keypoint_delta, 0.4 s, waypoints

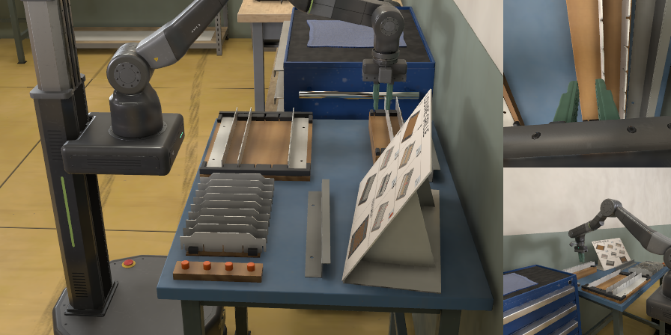R 329 720 1770, -1 100 0, 100 1 -9, 20. Base. Camera 853, -1 45 89, 100 3 0

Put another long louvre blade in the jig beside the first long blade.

R523520498502500499502500499 B500500500
